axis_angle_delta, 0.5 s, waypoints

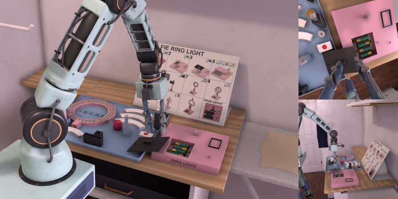R 439 -145 101, -1 -17 -99, 2 -98 17, 39. Base. Camera -559 -526 754, 82 34 -45, 41 -91 5

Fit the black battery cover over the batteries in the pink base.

position: -1.0 4.0 -1.5; rotation: -0.98 -0.03 -0.21 9.1; gripper: 4.7
base: 0.0 0.0 0.0
